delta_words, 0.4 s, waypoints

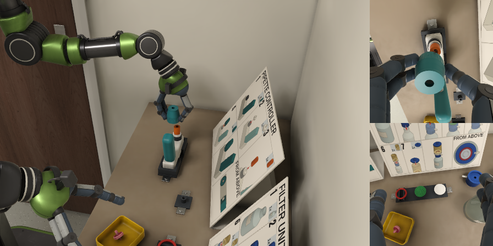R -148 582 440, 74 65 -19, -25 0 -97, 126, tips 0 -75 146, 12 74 147, -12 74 147. L -28 686 942, 0 100 0, 90 0 -43, 32, tips 0 25 145, 12 -25 146, -12 -24 146. Base. Camera 828, 1 60 80, 100 -1 0

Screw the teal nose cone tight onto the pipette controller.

R right 0i500500500m500500500 L right 11 down 16 away 6 ccw 7 close 15t500492498i500507498m500507498
